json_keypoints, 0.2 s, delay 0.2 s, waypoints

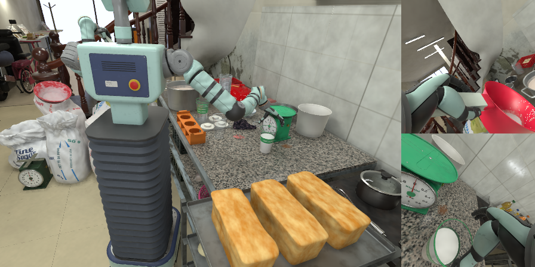R 208 -710 178, 0 0 -100, -7 -100 0, 81, tips 13 -22 97, 18 101 97, 3 102 98. L 540 305 549, 47 -19 -86, -88 -6 -47, 27, tips 13 -18 105, 18 -57 105, 3 -58 105. Base. Camera -989 -380 731, 88 5 -47, 7 -100 3
{"right": {"points": [207.7, -710.1, 297.9, 211.2, -659.8, 178.0, 204.6, -760.1, 177.9], "thumb": [13.0, -22.5, 96.5], "index": [17.6, 101.3, 97.0], "middle": [2.9, 101.5, 98.3]}, "left": {"points": [482.7, 327.7, 652.6, 519.1, 303.3, 538.4, 560.1, 306.3, 560.4], "thumb": [12.5, -18.1, 105.0], "index": [17.8, -56.9, 105.4], "middle": [2.9, -57.7, 104.9]}, "base": [0.0, 0.0, 0.000]}

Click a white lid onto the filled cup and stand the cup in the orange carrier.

{"right": {"points": [245.3, -686.8, 300.2, 248.0, -635.6, 180.7, 242.5, -736.0, 179.8], "thumb": [12.9, -10.3, 103.2], "index": [17.6, 86.5, 105.0], "middle": [3.3, 87.6, 105.0]}, "left": {"points": [483.4, 327.7, 652.9, 525.7, 303.2, 542.1, 554.2, 305.3, 557.2], "thumb": [15.0, -37.1, 100.1], "index": [16.8, -43.4, 101.5], "middle": [3.2, -52.7, 103.1]}, "base": [0.0, 0.1, 0.000]}
